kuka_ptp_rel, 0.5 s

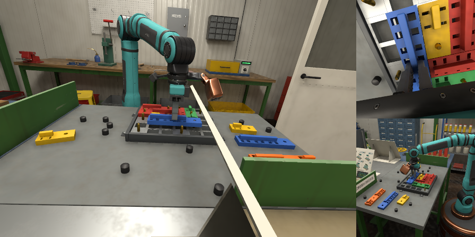R joints -7 -4 107 0 76 -61, 608 68 67, 0 0 -100, -93 37 0, 11. Camera 1130 -166 303, -83 40 -39, 40 91 7

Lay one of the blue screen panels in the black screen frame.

PTP_REL {A1 -0.07, A2 0.17, A3 1.03, A4 0.00, A5 -1.20, A6 0.07}
GRIP(0.4)
